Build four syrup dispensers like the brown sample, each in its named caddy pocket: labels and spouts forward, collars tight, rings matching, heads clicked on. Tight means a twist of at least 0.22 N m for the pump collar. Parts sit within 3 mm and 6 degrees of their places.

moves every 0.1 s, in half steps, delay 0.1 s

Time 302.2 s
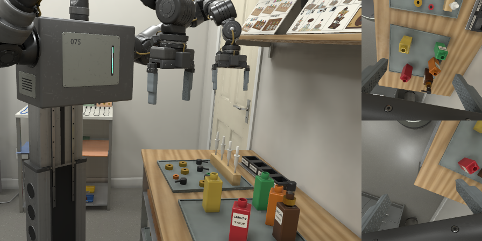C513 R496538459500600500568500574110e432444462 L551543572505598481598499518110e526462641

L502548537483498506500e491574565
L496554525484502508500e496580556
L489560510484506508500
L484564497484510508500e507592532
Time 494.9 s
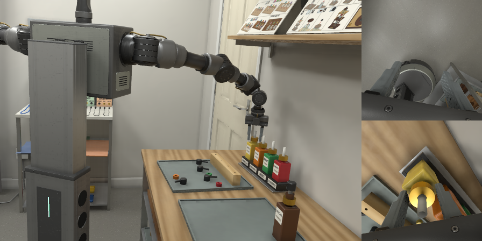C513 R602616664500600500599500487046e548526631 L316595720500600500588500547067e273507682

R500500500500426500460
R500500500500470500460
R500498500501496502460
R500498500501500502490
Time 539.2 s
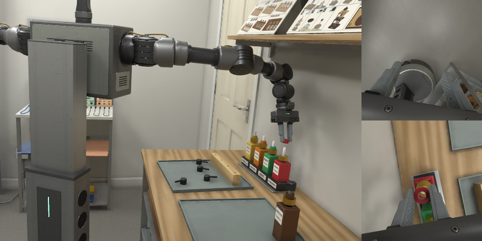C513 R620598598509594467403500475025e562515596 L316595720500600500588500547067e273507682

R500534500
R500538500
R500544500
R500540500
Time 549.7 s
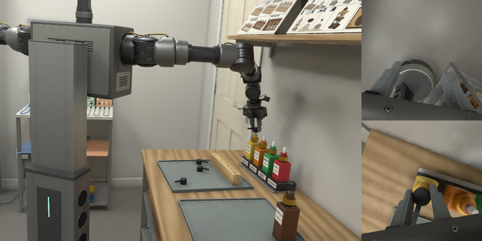C513 R603602665524594524571500429027e562512597 L316595720500600500588500547067e273507682

hold
hold
R500510500
R500516500500500500517
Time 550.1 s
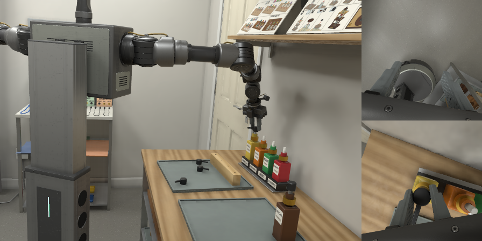C513 R603601665524594524571500429027e562511597 L316595720500600500588500547067e273507682

R500512500
hold
hold
hold
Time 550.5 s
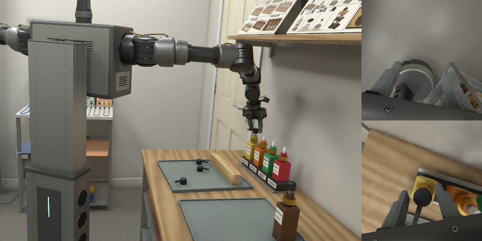C513 R603604665524594524571500429044e562512597 L316595720500600500588500547067e273507682

hold
hold
R497496499
R491468499498504501500
R480446496499510503503
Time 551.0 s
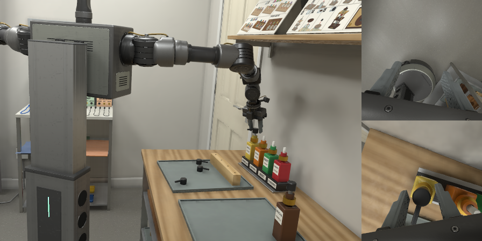C513 R603604665524594524571500429044e562512597 L316595720500600500588500547067e273507682

R442472490496528508500
R404522485491546511500e497498516
R386558482488554515500e493512536
R382570484491556516500e493520542
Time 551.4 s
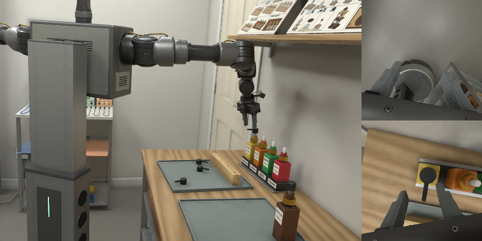C513 R592599663524596517556501417047e562510596 L316595719500600500588500547067e273507682

R382574484493556517500e492526543
R382572484495556516500e490530539
R382572482496556518500
R382568484498556520500
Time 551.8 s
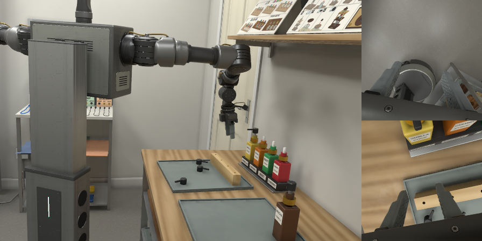C513 R568614659517598504519500402047e560514605 L316595720500600500588500547067e273507682

R381570486500556519500
R386568489501554516500
R404556491503546514500
R430540493504534511500
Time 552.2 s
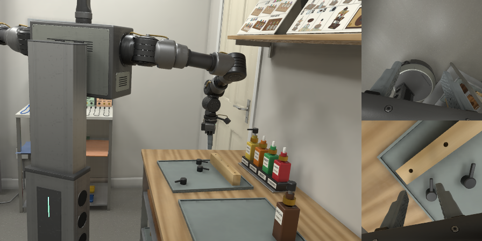C513 R543628656505600499480500402047e558524610 L316595720500600500588500547067e273507682

R465520495503518508500
R486508496
hold
R500500500
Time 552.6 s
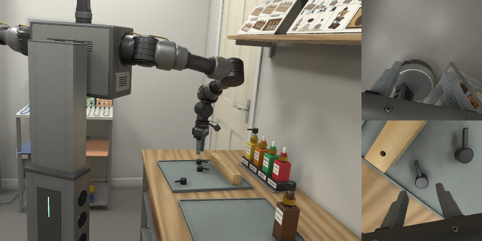C513 R534634655500600500464500407047e557529611 L316595720500600500588500547067e273507682

R501504502
R500522500
R500544500e491516516
R500554500e489522517
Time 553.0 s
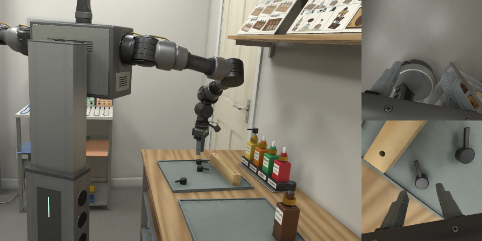C513 R534636655500600500465500406047e557530612 L316595720500600500588500547067e273507682

R502550499e489530510
R501540497e491528505
R500528500e493520504
R500514500e496508506
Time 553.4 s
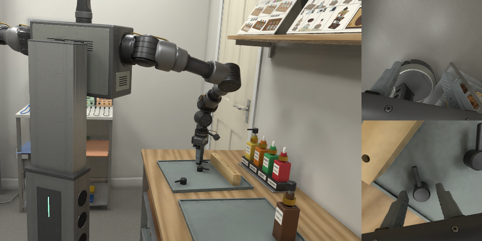C513 R534646655500600500465500406047e554535614 L316595720500600500588500547067e273507682

hold
hold
R500500500500500500460
R500500500500500500460
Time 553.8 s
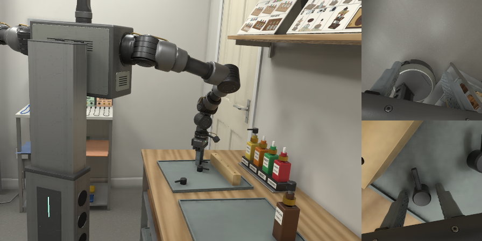C513 R534648655500600500465500406047e554536615 L316595720500600500588500547067e273507682

R500500500500500500460
R499500498500500500464
hold
hold
